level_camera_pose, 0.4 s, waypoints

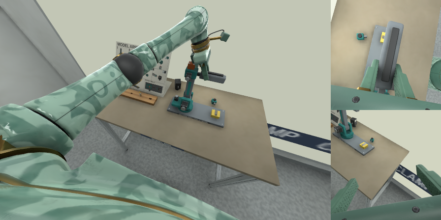R 524 228 -24, -10 50 86, 87 -38 32, 110. L 192 305 442, 40 90 -16, -36 0 -93, 27. Base. Head 21 52. Camera 581, 0 79 61, 100 0 0
R631557244490550586587462532110 L548576360540590484464500407027 B500500500 E500500

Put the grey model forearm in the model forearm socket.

L546576361541590485464501407021 E498500
